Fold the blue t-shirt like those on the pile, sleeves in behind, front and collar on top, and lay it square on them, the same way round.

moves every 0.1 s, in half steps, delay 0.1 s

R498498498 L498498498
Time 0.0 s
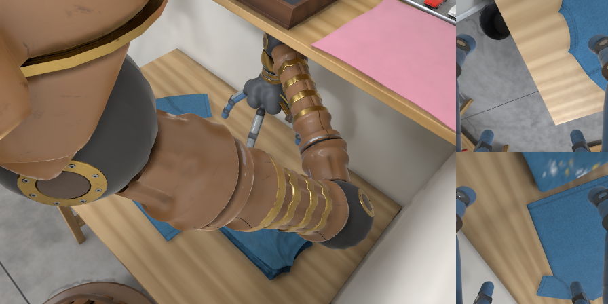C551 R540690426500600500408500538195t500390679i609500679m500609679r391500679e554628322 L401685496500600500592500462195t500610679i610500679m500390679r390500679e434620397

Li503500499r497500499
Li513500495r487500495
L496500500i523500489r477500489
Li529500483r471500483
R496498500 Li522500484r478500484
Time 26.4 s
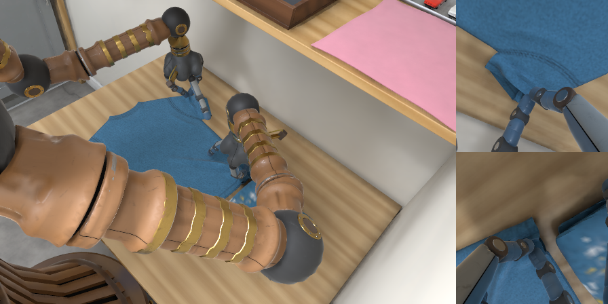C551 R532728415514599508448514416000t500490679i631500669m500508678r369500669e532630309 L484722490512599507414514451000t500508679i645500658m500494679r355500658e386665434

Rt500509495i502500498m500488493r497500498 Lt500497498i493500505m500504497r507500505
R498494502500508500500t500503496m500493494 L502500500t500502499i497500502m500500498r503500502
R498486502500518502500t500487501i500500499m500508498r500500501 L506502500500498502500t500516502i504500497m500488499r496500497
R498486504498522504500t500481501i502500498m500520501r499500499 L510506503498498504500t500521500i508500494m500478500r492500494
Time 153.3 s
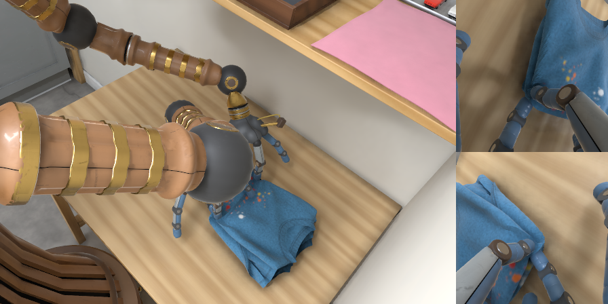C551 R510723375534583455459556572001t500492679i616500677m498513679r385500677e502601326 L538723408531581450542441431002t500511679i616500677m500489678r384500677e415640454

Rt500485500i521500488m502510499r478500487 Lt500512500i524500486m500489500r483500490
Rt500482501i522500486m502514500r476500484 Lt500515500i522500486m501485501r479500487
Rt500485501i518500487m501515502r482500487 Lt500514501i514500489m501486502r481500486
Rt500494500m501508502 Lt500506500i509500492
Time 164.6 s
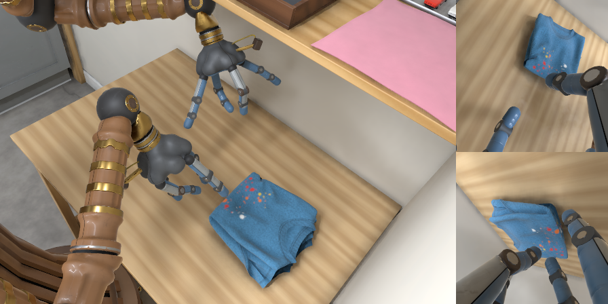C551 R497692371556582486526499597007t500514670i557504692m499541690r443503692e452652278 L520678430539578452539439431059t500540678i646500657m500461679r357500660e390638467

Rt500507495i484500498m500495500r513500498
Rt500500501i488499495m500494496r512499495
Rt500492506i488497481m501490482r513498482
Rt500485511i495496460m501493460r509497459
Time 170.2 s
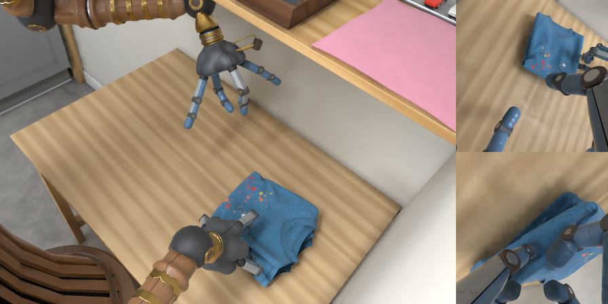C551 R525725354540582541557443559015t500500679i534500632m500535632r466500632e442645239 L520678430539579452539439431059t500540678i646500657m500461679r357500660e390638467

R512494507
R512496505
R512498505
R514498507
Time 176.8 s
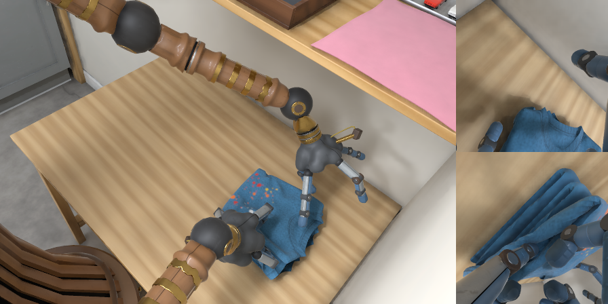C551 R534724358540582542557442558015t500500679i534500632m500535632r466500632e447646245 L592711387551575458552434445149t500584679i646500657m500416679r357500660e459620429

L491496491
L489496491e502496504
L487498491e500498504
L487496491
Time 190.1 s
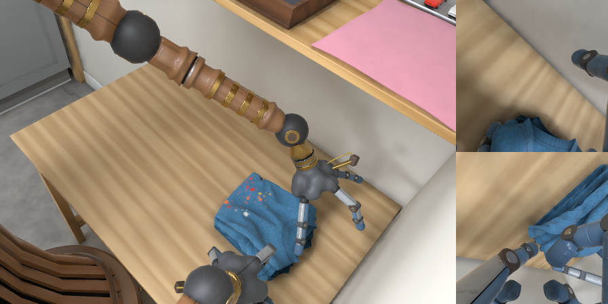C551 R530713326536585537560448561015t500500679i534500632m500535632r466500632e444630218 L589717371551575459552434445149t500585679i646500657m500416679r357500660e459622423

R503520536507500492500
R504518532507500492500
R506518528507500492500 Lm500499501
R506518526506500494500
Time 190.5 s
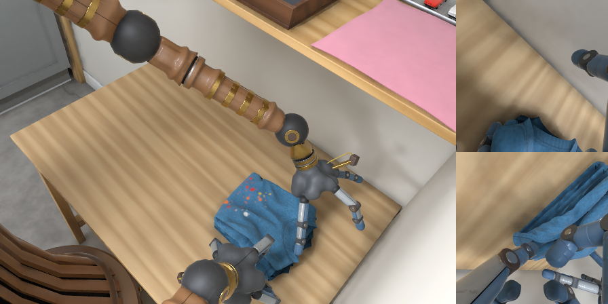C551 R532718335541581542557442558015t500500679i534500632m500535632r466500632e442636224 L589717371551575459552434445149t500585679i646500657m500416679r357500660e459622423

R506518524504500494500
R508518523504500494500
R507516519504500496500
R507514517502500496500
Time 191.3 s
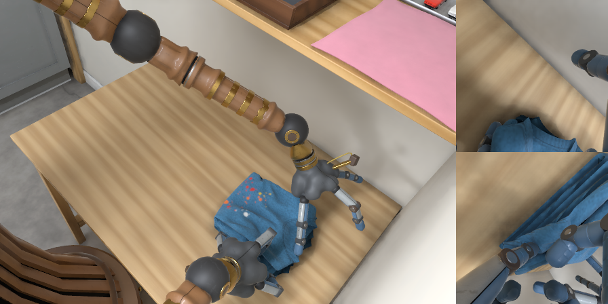C551 R537725343545577546554436555015t500500679i534500632m500535632r466500632e443641233 L589717371551575459552434445150t500585679i646500657m500415679r357500660e459622423

R507496511502500500500t500501500
R509498513
R511498513
R511498513
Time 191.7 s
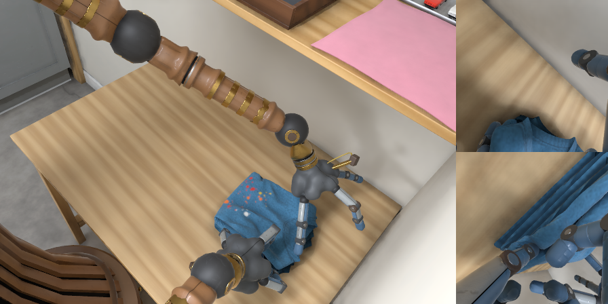C551 R539724345544577546554436555014t500501678i534500632m500535632r466500632e445641234 L589717371551575459552434445150t500584679i646500657m501415678r357500660e459622423

R511498513t500498501 Lm497501500
R511498513
R511500511
R511498513t500498501 Lm496500500
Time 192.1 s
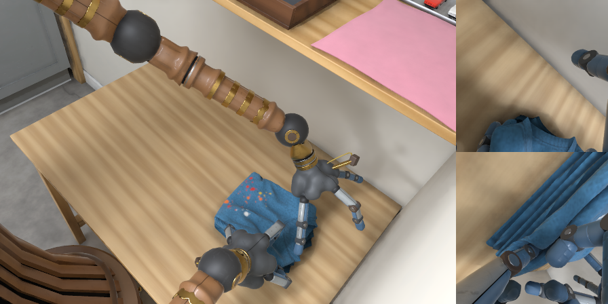C551 R542724348544577546554436555014t500501678i534500632m500535632r466500632e447642237 L589717371551575459551434445150t500584679i646500657m501415678r357500660e459622423

R511498513t500497501
R511500513 Lm496501501
R511498511
R509498513
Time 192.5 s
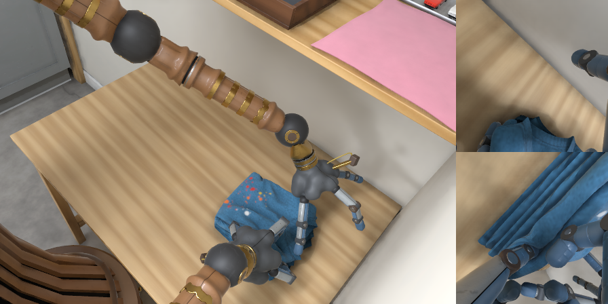C551 R545724351544577546554436555015t500500678i534500632m500535632r466500632e450642240 L589717371552575459551434445150t500585679i646500657m501415679r357500660e459622423

R509498513
R511498513
R507500511
hold
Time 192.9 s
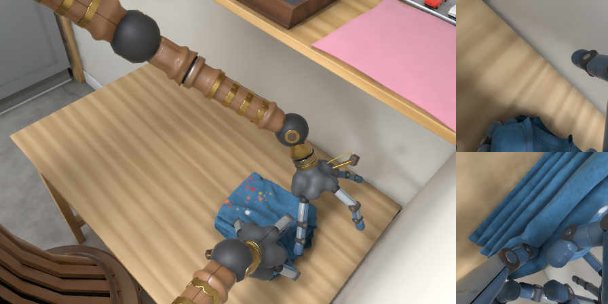C551 R548724353544577546554436555015t500500679i534500632m500535632r466500632e452642242 L589717371551575459551434445149t500585679i646500657m500415679r357500660e459622423

R498498502
Lm496500499
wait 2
Lm497500500
hold
R498496502 L496498502
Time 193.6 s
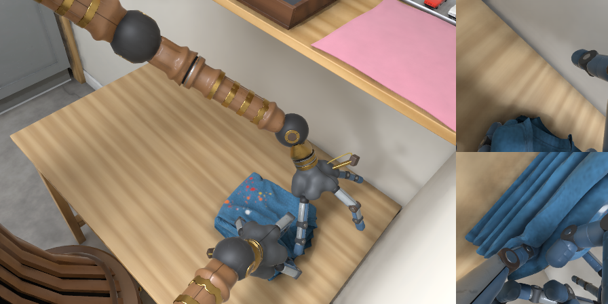C551 R548724353545577546554436555015t500500679i534500632m500535632r466500632e452643243 L589717371552575459551434445149t500585679i646500657m499416679r357500660e459622423

R498492500 L500498506m498500500
R496488498t500499501 L503496510
R494488498 L505496510
R492490495t500501500 L505496512m502499500
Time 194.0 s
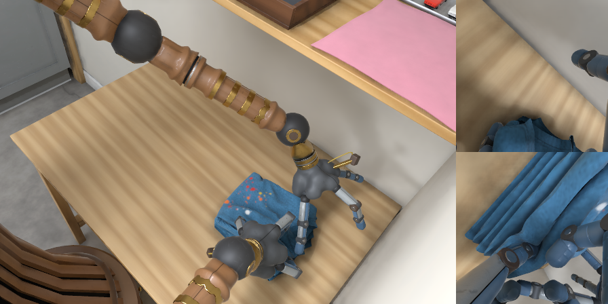C551 R548723353545577546554436555017t500498679i534500632m500535632r466500632e452642242 L590717372551575459552434445149t500585679i646500657m498416679r357500660e460621422

R491490491 L505496514
R487490489t500501499 L505496514
R481492485498500500500t500501499 L505494516m501500500
R479494479 L507492519
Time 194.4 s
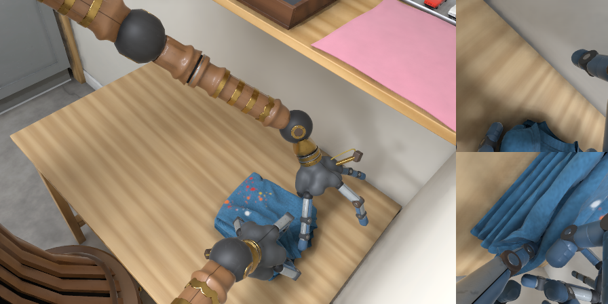C551 R546721351545577546554436555016t500499679i534500632m500535632r466500632e451642240 L592718375551575458552434445150t500585679i646500657m499415679r357500660e462619420

R478494476 L507488519
R476494476498500502500 L503488516
R474494476 L499488518
R475494478498500502500 L495482520
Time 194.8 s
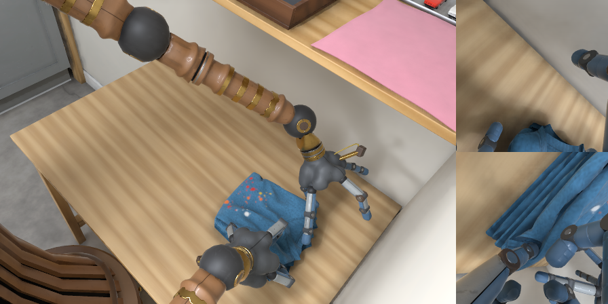C551 R542720346545577545554437555015t500500679i534500632m500535632r466500632e447641235 L594716378551575458552434445150t500585679i646500657m500415679r357500660e465616418

R477494480498500504500 L489472521
R479490485 L482464523
R481488489498500504500e497496490 L474454526
R481484491496500504500 L472446530
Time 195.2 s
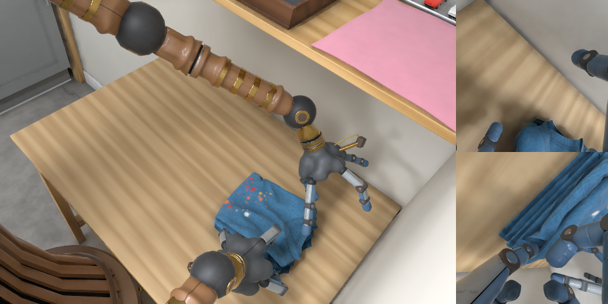C551 R537718341543579544555438556015t500500679i534500632m500535632r466500632e444639230 L593711383552575459552434445150t500585679i646500657m500415679r357500660e461619427

R480480493494500506500 L470446534e470506560
R480478495492500505500 L468450532
R480476497491498507500 L468456532
R480472499491498509500 L466460532500502502500
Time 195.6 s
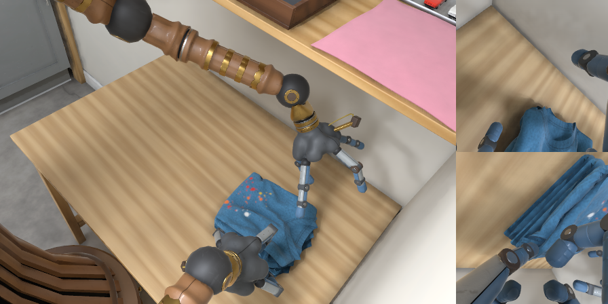C551 R533715339541582541557442558015t500500679i534500632m500535632r466500632e443638228 L587700390552575459552434445150t500585679i646500657m500415679r357500660e451622442

R480468501491500509500 L464460532500504502500
R480466505489500509500 L460462531500506502500
R478464506489500511500 L458464531500506502500e473500536
R477464508489500511500 L456464533500506502500e473498538
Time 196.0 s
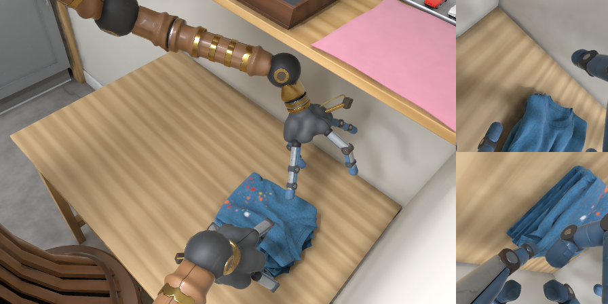C551 R529708339534587535561451562015t500500679i534500632m500535632r466500632e447636227 L580692397551576459551435444150t500585679i646500657m500415679r357500660e443625451

R479462507487500511500 L454464533500508502500
R483466509489500511500 L460472527500508502500
R490482505494500506500 L479486515
L492496503
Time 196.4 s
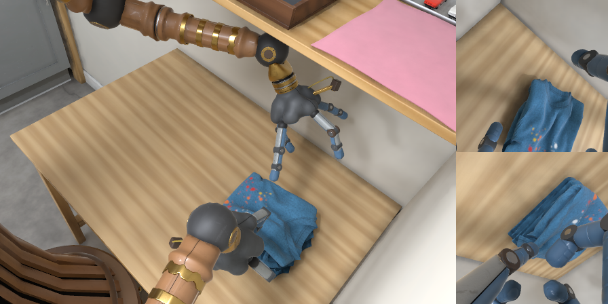C551 R524701340527592528565461566015t500500679i534500632m500535632r466500632e454635230 L570684403549576457549436441150t500585679i646500657m500415679r357500660e435626459

L498498498
hold
hold
R523510514502500498500
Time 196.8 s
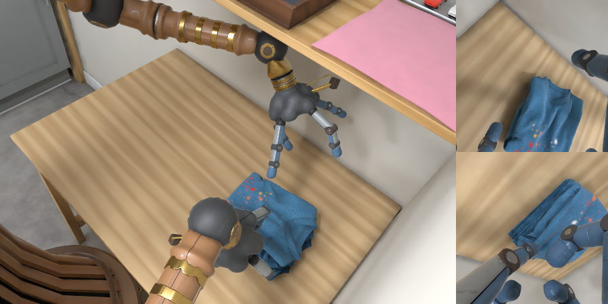C551 R524700340526593527565462566015t500500679i534500632m500535632r466500632e454635230 L570684404548576457549436441150t500585679i646500657m500415679r357500660e434626459

R546520525504500494500
R550524528506500494500
R547522523506500494500
R541522521504500494500
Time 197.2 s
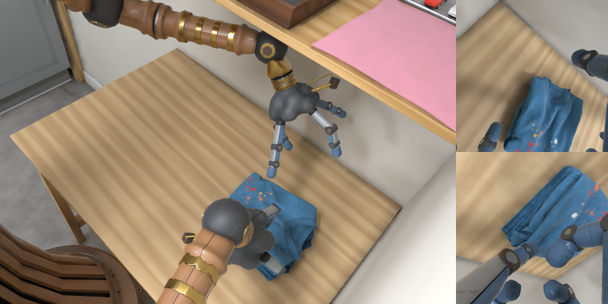C551 R532704345528591530564459565015t500500679i534500632m500535632r466500632e457636235 L570684404548577457549436441150t500585679i646500657m500415679r357500660e434626459

R535520518505500492500
R529520516507500492500
R523520512
R521522510504502496500
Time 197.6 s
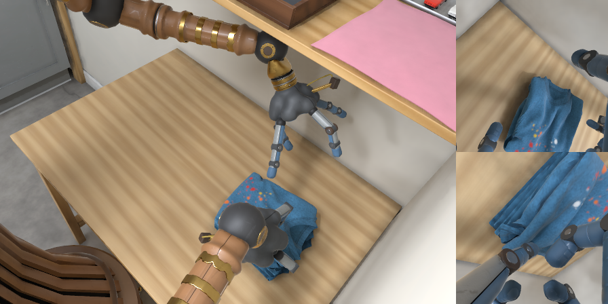C551 R541709349531589533562454564015t500500679i534500632m500535632r466500632e459638240 L570684404548576457549436441150t500585679i646500657m500415679r357500660e434626459

R517522509504502494500
R514522507
R510520505502500496500
R508518505
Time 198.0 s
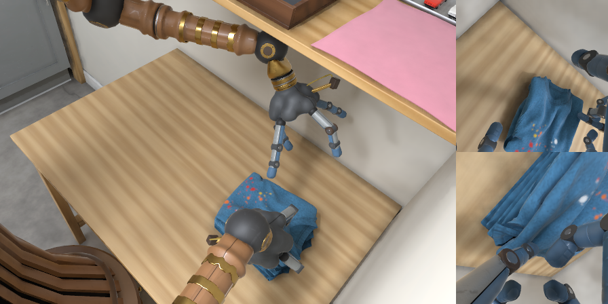C551 R546714351534588535562452562015t500500679i534500632m500535632r466500632e460639243 L570684404548576457549436441150t500585679i646500657m500415679r357500660e434626459

R504514502
R500512500
R498512500
R498508500
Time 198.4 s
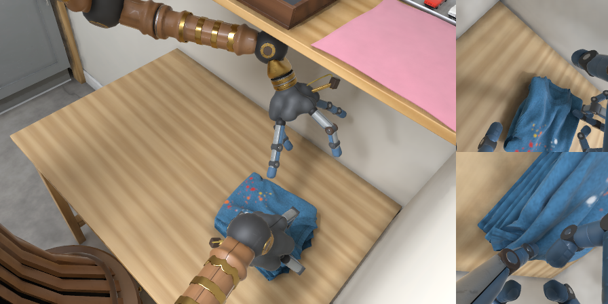C551 R547718352535587535561451562015t500500679i534500632m500535632r466500632e460640245 L570684404548576457549436441150t500585679i646500657m500415679r357500660e434626459

R496504498
R496502496
R494500496
R492500493
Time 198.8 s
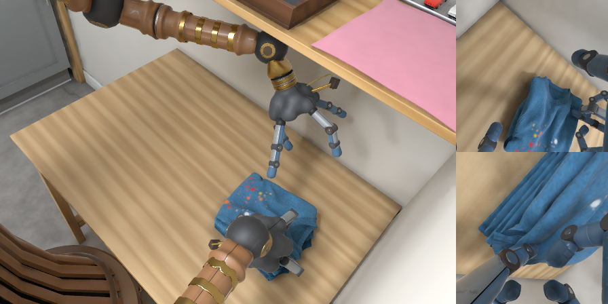C551 R547720351535587535561450562015t500500679i534500632m500535632r466500632e459640245 L570684404548576457549436441150t500585679i646500657m500415679r357500660e434626459

R491500489
R489498487
R489498487
R492498493
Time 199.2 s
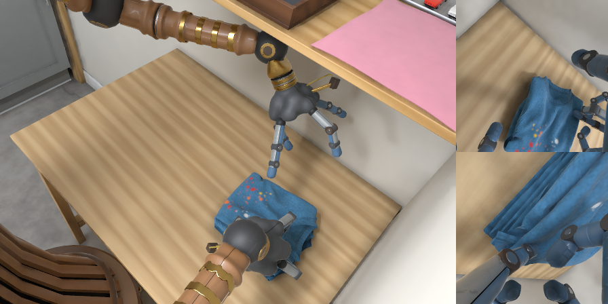C551 R545720349535587535561450562015t500500678i534500632m500535632r466500632e457640243 L570684404548576457549436441150t500585679i646500657m500415679r357500660e434626459

hold
hold
hold
hold
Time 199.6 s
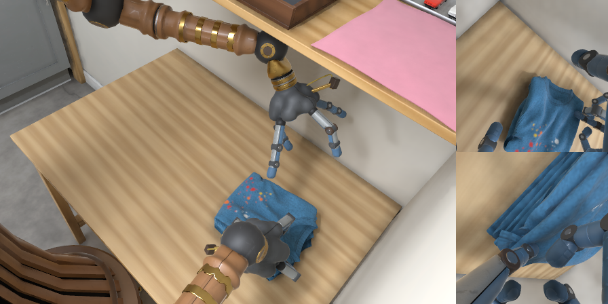C551 R545720348535587535561450562015t500500678i534500632m500535632r466500632e457640242 L570684404548576457549436441150t500585679i646500657m500415679r357500660e434626459

R494500494
R491502489
R491502489
R491500491
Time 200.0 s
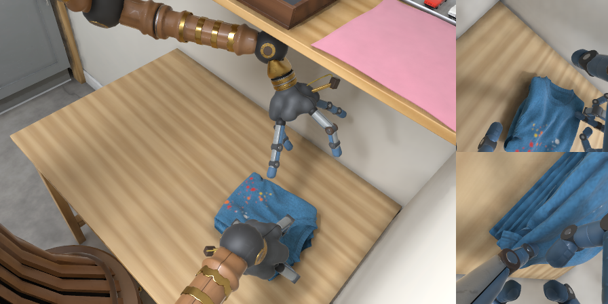C551 R544721347535587535561450562015t500500678i534500632m500535632r466500632e456640241 L570684404548576457549436441150t500585679i646500657m500415679r357500660e434626459

R491500491
R492500493
R494498496t500499501
R494496496
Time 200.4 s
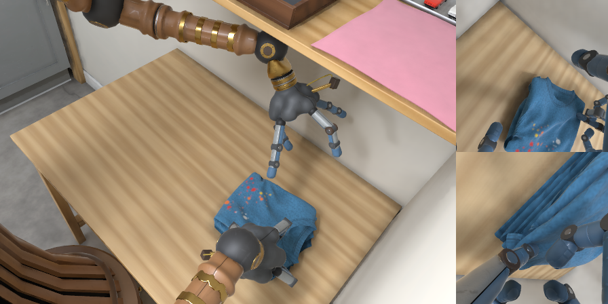C551 R543721345535587535561450562015t500500678i534500632m500535632r466500632e454640240 L570684404548576457549436441150t500585679i646500657m500415679r357500660e434626459

R494492496
R494488496
R494480498
R496476498
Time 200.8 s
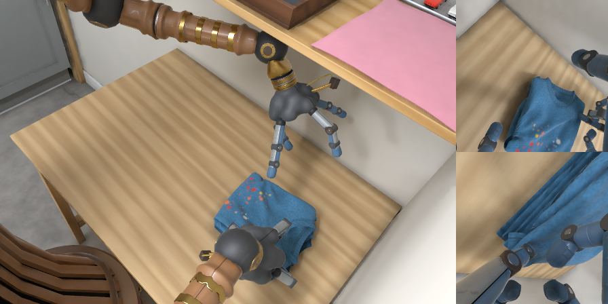C551 R542720344535587535561450562015t500500679i534500632m500535632r466500632e454640238 L570684404548576457549436441150t500585679i646500657m500415679r357500660e434626459

R498484500
R498494500
hold
hold
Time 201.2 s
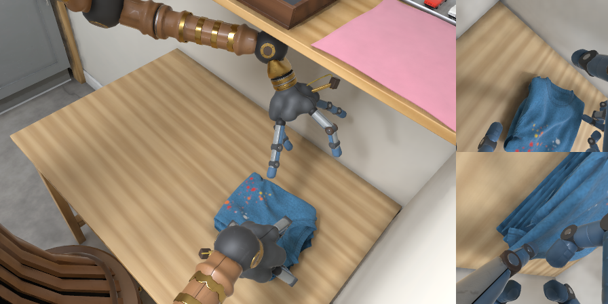C551 R542716344535587535561450562016t500499679i534500632m500535632r466500632e454639238 L570684404548576457549436441150t500585679i646500657m500415679r357500660e434626459

R492490497 L487496509t500503500m500497500
R486482495 L477496518500502500500t500508500m500492500
R480476495498498500500 L470496524t500513500m500487500
R476474496496498500500 L466496526500502500500t500513501m500484500e477504516
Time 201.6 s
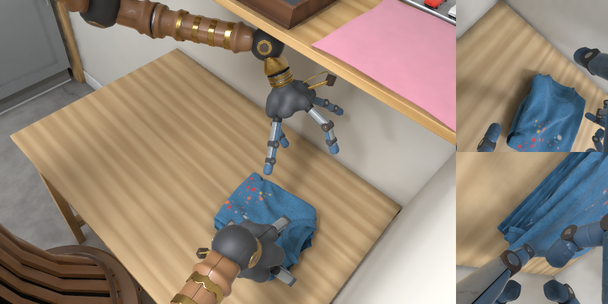C551 R540714343535587535561451562016t500499679i534500632m500535632r466500632e453639236 L567684406547577456549436440161t500590679i646500657m500410679r357500660e432627460

R472472498494500500500 L464494530500504500500t500517500m500483500e473502518
R470472502494500500500t500500499 L462494533500504500500t500511500e471504518
R468470504494498500500 L459496535500504500500t500506500
R463470507494498500500 L457494535500504500500t500502500
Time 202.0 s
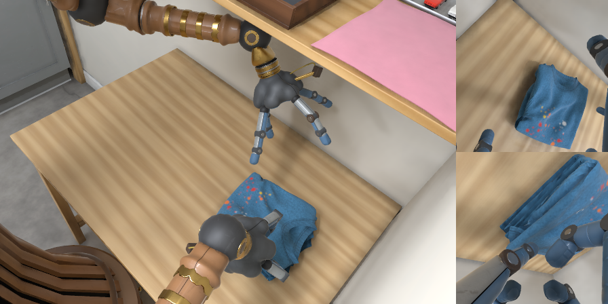C551 R534708343535588532560453565015t500500679i534500632m500535632r466500632e452638234 L559683413547576456547436439195t500609679i646500657m500391679r357500660e424629464

R459470509494498500500 L455494537500504500500
R457470513494496502500 L453494539500504500500e465504518
R455468519492496499500 L453494541500504500500e465500520
R448470524492496499500 L453494541500504500500
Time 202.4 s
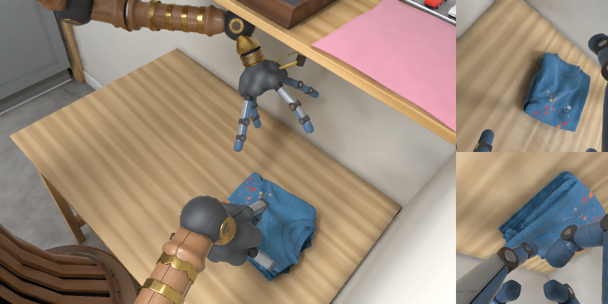C551 R525701346534589529558456568015t500500678i534500632m500535632r466500632e451638233 L549682422546576455545436438195t500610679i646500657m500391679r357500660e414631467

R444472532492496499500 L453494539500504502500
R441472536490496499500 L455494539500504502500
R439472540490494499500 L457496539500504500500
R437474542492494497500 L457494535500504500500e469498514
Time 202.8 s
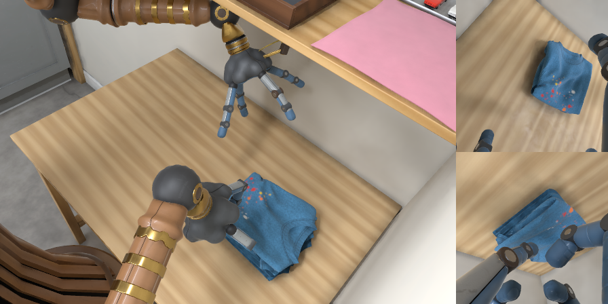C551 R513695353534591524556459573015t500500678i534500632m500535632r466500632e453640237 L539681431545576454543436437195t500610679i646500657m500391679r357500660e404633470

R437478544492496497500 L460494533500504500500e471494516
R439478546492494497500 L460494533502504500500
R441480544492494499500 L464496530500504502500
R445484542492496499500 L468496526500504502500
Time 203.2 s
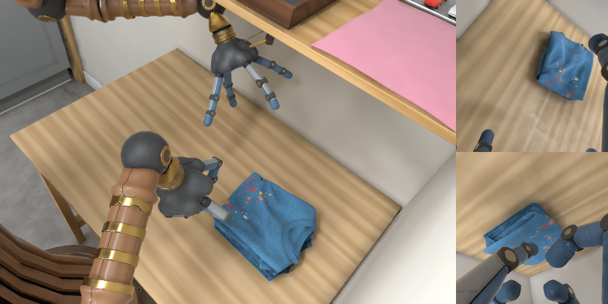C551 R499690363535591521551463577015t500500678i534500632m500535632r466500632e454643246 L531680439545576453541436435195t500610679i646500657m500391679r357500660e396633472

R453486537494496498500 L472496522
R460488531494496498500 L477496516500502500500
R475492516 L485496509
R490496503
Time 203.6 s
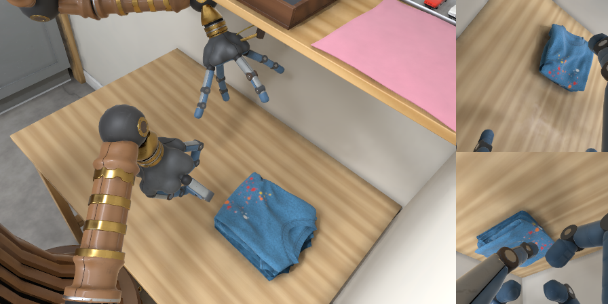C551 R489687371535592517549466581015t500500678i534500632m500535632r466500632e454647257 L525679444544576452539436434195t500610679i646500657m500391679r357500660e391634473

hold
hold
hold
hold
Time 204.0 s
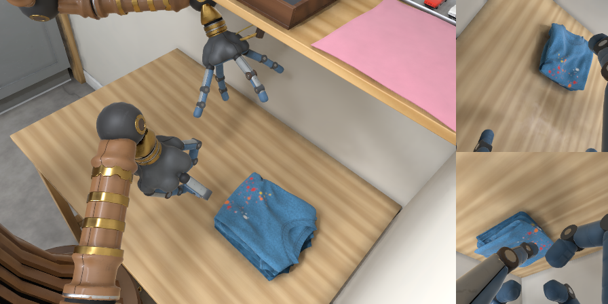C551 R489687371536592517549466580015t500500678i534500632m500535632r466500632e454647258 L525679444543576452540436434195t500610679i646500657m500391679r357500660e390634473

Rt500495503i501500505m500501505r499500505
Rt500468511i511500525m500511525r488500525
Rt500429511i540500544m500540544r460500544
Rt500416502i559500539m500559539r441500539
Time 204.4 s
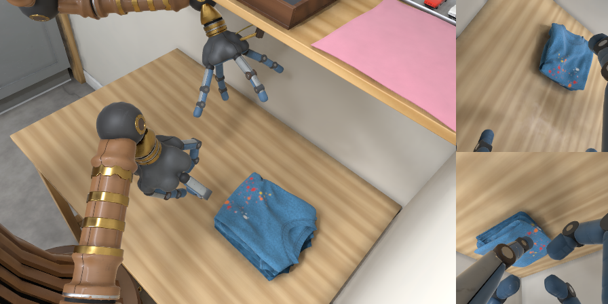C551 R489687371536592517549466580043t500478687i541500650m500541650r459500650e454647258 L525679444543576452540436434195t500610679i646500657m500391679r357500660e390634473

Rt500427489i556499519m500556519r444500519
hold
Rt500482493i518500499m500518499r482500499
Ri509500499
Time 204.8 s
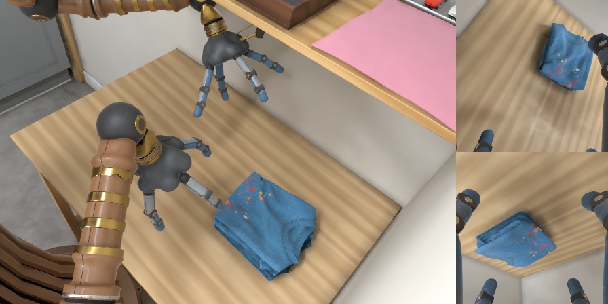C551 R489687371536592517549466580190t500393680i602500680m500603680r397500680e454647258 L525679444543576452540436434195t500610679i646500657m500391679r357500660e390634473

Rt500497499
hold
Rt500500499
Rt500501501
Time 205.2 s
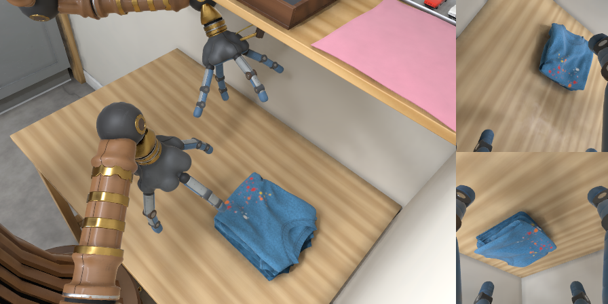C551 R489687371536592517549466580195t500389679i609500679m500610679r391500679e454647258 L525679444543576452540436434195t500610679i646500657m500391679r357500660e390634473

Rt500501501
hold
hold
hold
